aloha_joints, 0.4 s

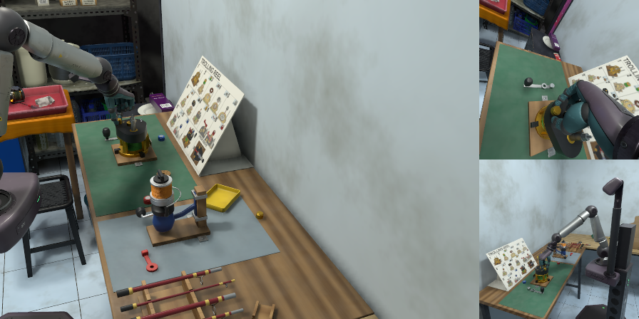R joints -26 20 32 104 4 23 -24, 324 438 129, 1 0 -100, 28 96 1, 13, tips 12 27 124, 18 66 127, 6 44 69, -10 41 63, -21 41 57. Torso joints 575. Base. Camera 639 -1053 794, 5 88 -48, 100 -5 3
[-0.462, 0.356, 0.556, 1.817, 0.073, 0.399, -0.423, 0.13, 0.012, 0.027, 0.124, 0.018, 0.066, 0.127, 0.006, 0.044, 0.069, -0.010, 0.041, 0.063, -0.021, 0.041, 0.057, 0.575, 0.000, 0.000, 0.000]

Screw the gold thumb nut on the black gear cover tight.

[-0.462, 0.356, 0.556, 1.817, 0.073, 0.399, -0.422, 0.00, 0.006, 0.042, 0.124, 0.025, 0.052, 0.124, 0.006, 0.044, 0.068, -0.010, 0.041, 0.062, -0.021, 0.041, 0.056, 0.575, 0.000, 0.000, 0.000]
